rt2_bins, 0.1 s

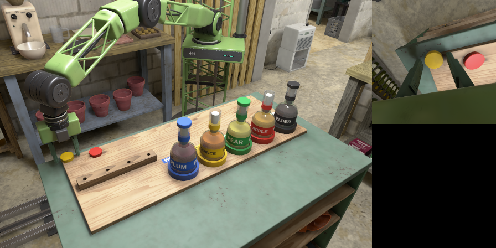R 1114 -343 23, 0 -1 -100, -66 75 -1, 55. Base. Camera 1735 123 638, -81 -11 -58, -15 99 2

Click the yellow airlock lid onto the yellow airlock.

0 128 128 127 128 128 128 134 128 128 128
